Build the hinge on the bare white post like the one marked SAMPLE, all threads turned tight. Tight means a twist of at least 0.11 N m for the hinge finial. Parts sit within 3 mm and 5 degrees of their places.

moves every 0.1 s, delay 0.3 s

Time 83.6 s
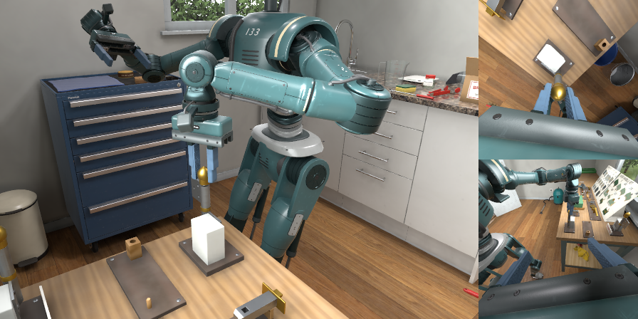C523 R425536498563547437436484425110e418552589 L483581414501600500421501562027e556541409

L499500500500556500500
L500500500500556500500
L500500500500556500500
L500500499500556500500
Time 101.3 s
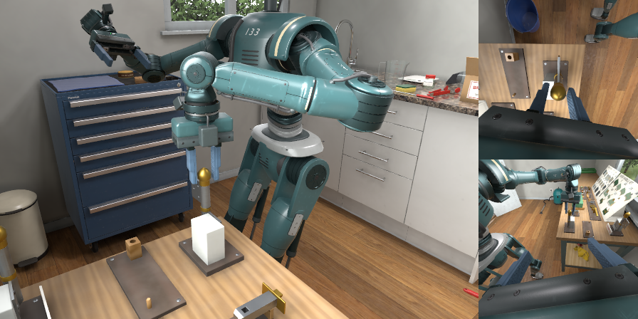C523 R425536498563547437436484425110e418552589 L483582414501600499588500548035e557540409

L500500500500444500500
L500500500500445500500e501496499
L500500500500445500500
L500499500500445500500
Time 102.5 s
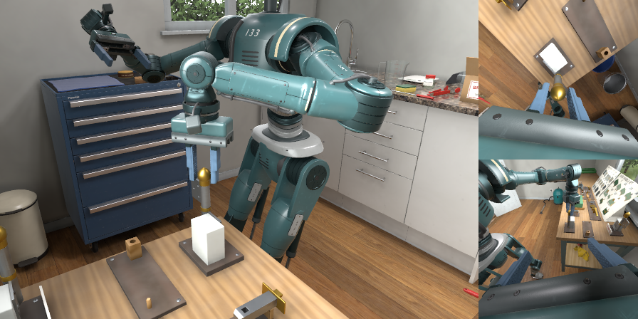C523 R425536498563547437436484425110e418552589 L483581414500600500400500509035e557541409

L500500500500498499500
L500500500500500499484
hold
hold
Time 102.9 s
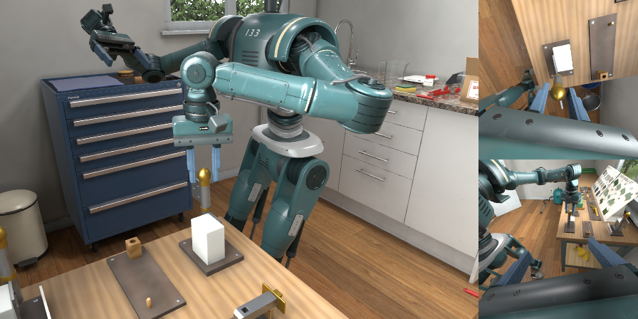C523 R425536498563547437436484425110e418552589 L483581414500600500402500481035e557541409

hold
hold
L500500500500500500491
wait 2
L500500500500522500500
L500500500500543500500
L500500500500551500500
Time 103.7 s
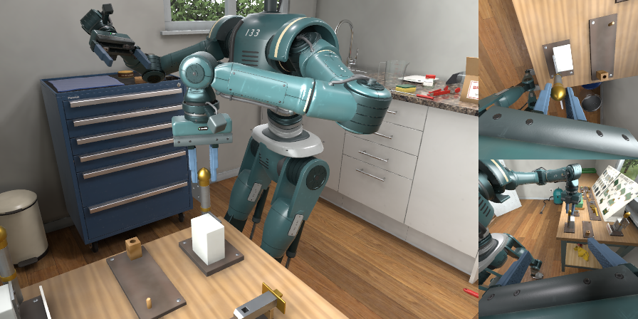C523 R425536498563547437436484425110e418552589 L483581414501600500402501481027e556541409

L500500500500552500500
L500500500500553500500
L500500500500553500500
L500500500500552500500
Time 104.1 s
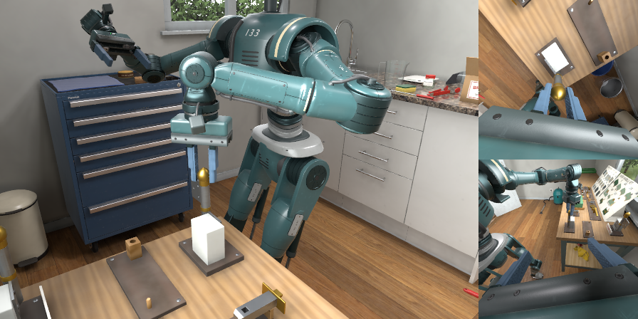C523 R425536498563547437436484425110e418552589 L483581414501600500408501539027e556541409

L500500500500553500500
L500500500500553501500
L500500500500553501500
L500500500500553501500
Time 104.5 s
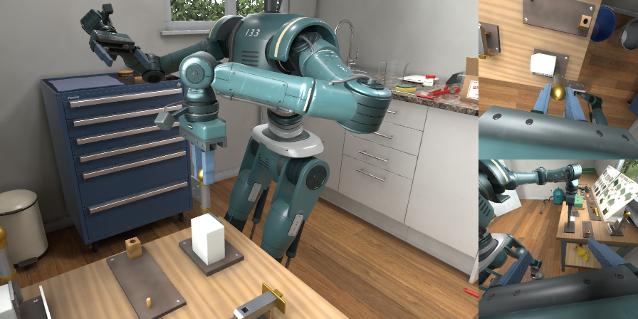C523 R425536498563547437436484425110e418552589 L483581414501600500462500593027e556541409

L499500500499553500500
L499500500499553500500
L499500500500553501500
L500500499500553501500
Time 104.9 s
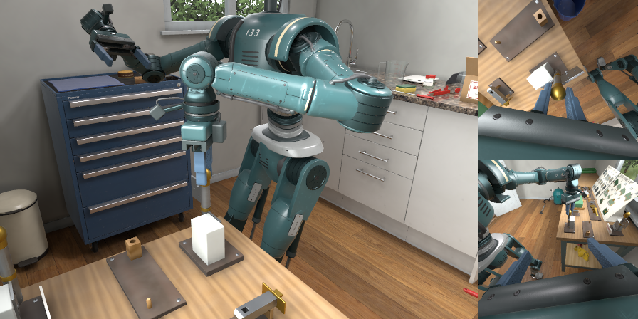C523 R425536498563547437436484425110e418552589 L483581415501600500539499592027e556541409

L500501499500552501500
L499501500500552501500
L499501500500553501500
L499501500500552501500e501496500
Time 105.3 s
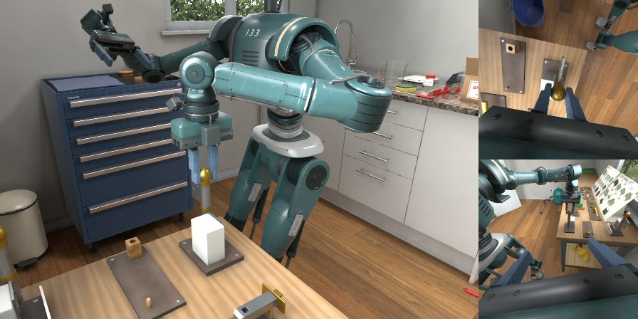C523 R426536498563547437436484425110e418552589 L483582415501600500593499538027e557540409

L499500500500552501500
L499500500500554501500
L499501500500550500500
L499501500500532500500
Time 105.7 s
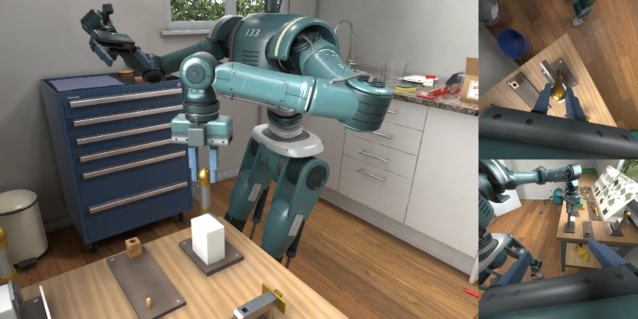C523 R426536498563547437436484425110e418552589 L483582415501600500593499463027e557539409

hold
L500500501
hold
L500500501500499500500
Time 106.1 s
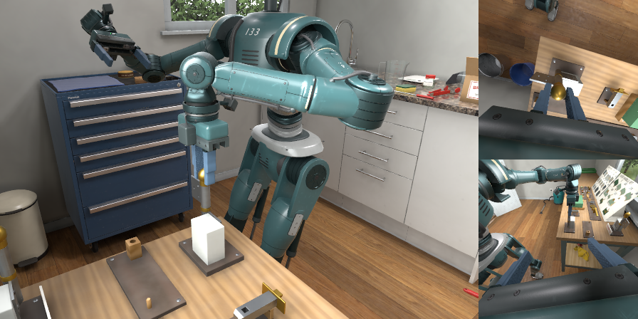C523 R426536498563547437436484425110e418552589 L483582414501600500559499420028e557539409

L500500501500488500500
L500500501500477500500
L500500500501481500500
hold
hold
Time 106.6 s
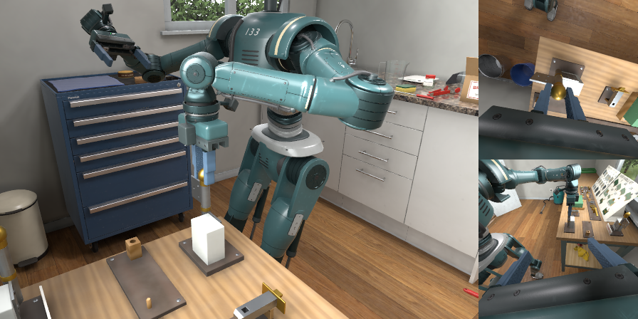C523 R425536498563547437436484425110e418552589 L483582414501600499567499426027e557539409

hold
hold
L500500501500500500510
L500500501500500500509
hold
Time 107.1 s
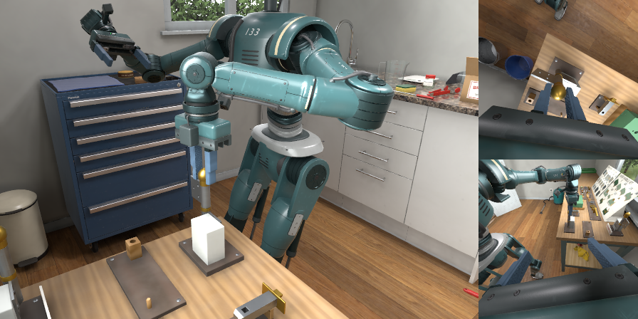C523 R425536498563547437436484425110e418552589 L483582414501600500575499434027e557539409

hold
L500499499
L500492500
L501482501
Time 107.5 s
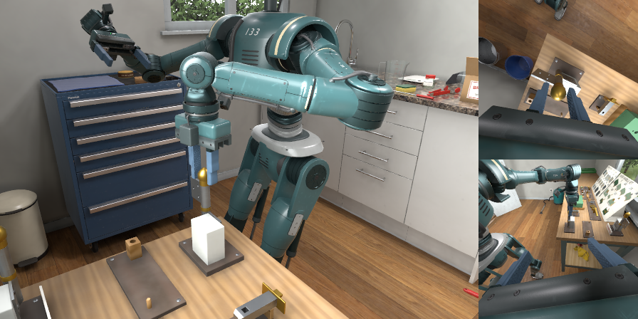C523 R425536498563547437436484425110e418552589 L483582415501600500575499434036e557539409

L505469504
L512460509500500500524
L523463517
L531472523
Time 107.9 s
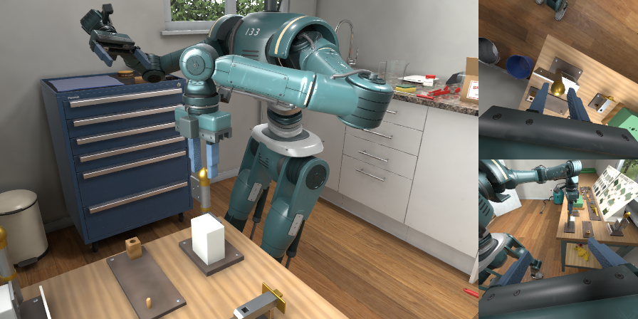C523 R425536498563547437436484425110e418552589 L483576415501600500575499434036e556539409

L528482520501500500500
L519489513
L509495506
hold
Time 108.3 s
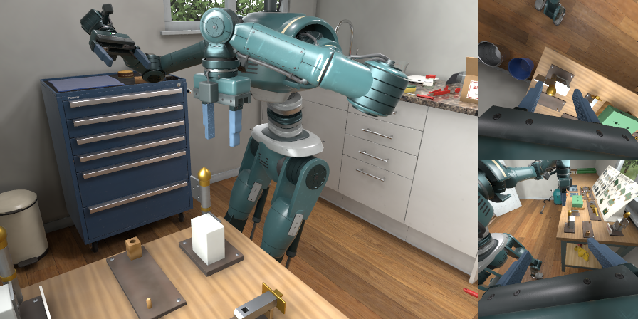C523 R426536498563547437436484425110e418552589 L495561423500600499575499434060e564532410

hold
hold
hold
hold
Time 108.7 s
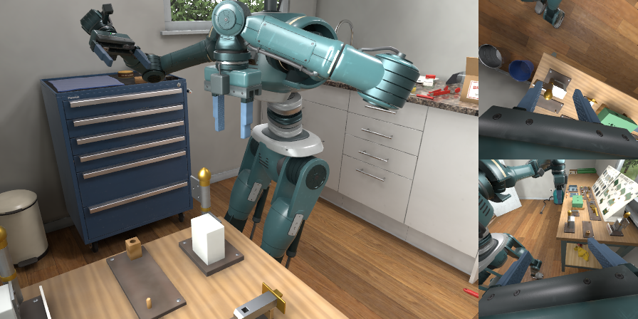C523 R425536498563547437436484425110e418552589 L497560425500600500575500434060e566530410

hold
hold
hold
hold
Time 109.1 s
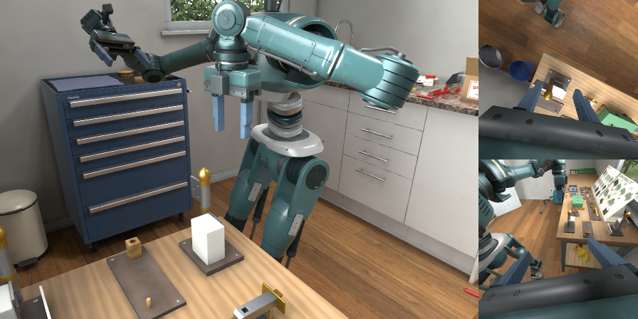C523 R425536498563547437436484425110e418552589 L497560425501600500575500434060e566530410

hold
hold
hold
hold
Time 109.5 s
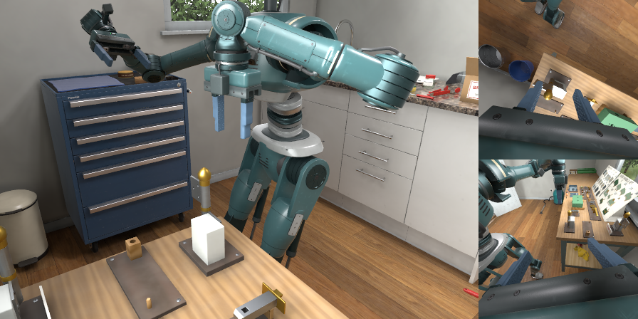C523 R425536498563547437436484425110e418552589 L497560425501600500575500434060e566530410

done
